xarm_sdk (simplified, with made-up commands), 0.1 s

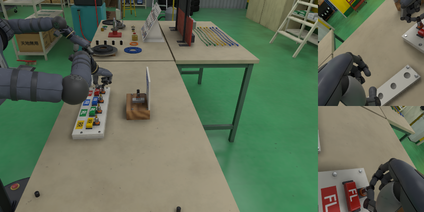R 483 183 56, 4 5 -100, 77 64 6, 2, tips 18 34 105, 19 57 107, 6 45 63, -10 43 56, -22 42 51. L 399 418 124, 6 -1 -100, -96 26 -6, 14, tips 17 -27 106, 18 -67 108, 7 -44 74, -10 -40 66, -21 -39 60. Base. Camera 478 -925 621, 22 82 -52, 97 -24 3
right.set_servo_cartesian([483.4, 183.4, 56.0, 176.5, -0.7, 129.7])
right.set_gripper_position(15)
right.move_thumb(17.5, 34.2, 105.5)
right.move_index(18.5, 56.9, 107.3)
right.move_middle(6.4, 45.1, 63.0)
right.move_ring(-10.0, 43.4, 55.6)
right.move_little(-22.0, 42.0, 50.7)
left.set_servo_cartesian([399.3, 417.9, 123.9, -176.8, 0.4, -105.2])
left.set_gripper_position(120)
left.move_thumb(17.4, -26.9, 105.9)
left.move_index(17.7, -67.0, 107.6)
left.move_middle(6.7, -43.7, 73.6)
left.move_ring(-10.1, -40.1, 66.0)
left.move_little(-21.1, -39.4, 59.6)
base.move(0.0, 0.0, 0.0)

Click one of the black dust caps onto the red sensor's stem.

right.set_servo_cartesian([483.4, 183.5, 55.8, 177.1, -0.5, 129.7])
right.set_gripper_position(0)
right.move_thumb(19.7, 50.4, 97.7)
right.move_index(22.4, 40.7, 97.1)
right.move_middle(6.4, 44.3, 62.7)
right.move_ring(-10.1, 43.6, 55.5)
right.move_little(-21.6, 42.0, 50.6)
left.set_servo_cartesian([400.7, 418.7, 123.1, -176.9, 0.3, -105.2])
left.set_gripper_position(119)
left.move_thumb(17.1, -27.3, 105.9)
left.move_index(17.0, -66.7, 107.8)
left.move_middle(6.7, -43.8, 73.4)
left.move_little(-20.8, -39.1, 59.7)
